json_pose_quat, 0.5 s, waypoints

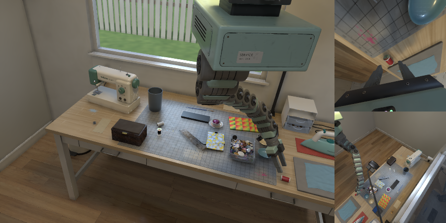R 341 -501 76, -38 -41 -83, 71 -70 2, 53. Base. Camera -604 235 1060, 83 -9 -55, -8 -100 4
{"arm": {"position": [0.341, -0.501, 0.076], "rotation": [0.122, 0.883, 0.368, -0.263], "gripper": 0.053}, "base": [0.000, 0.000, 0.000]}

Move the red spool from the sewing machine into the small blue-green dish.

{"arm": {"position": [0.323, -0.506, 0.038], "rotation": [0.200, 0.789, 0.476, -0.335]}}
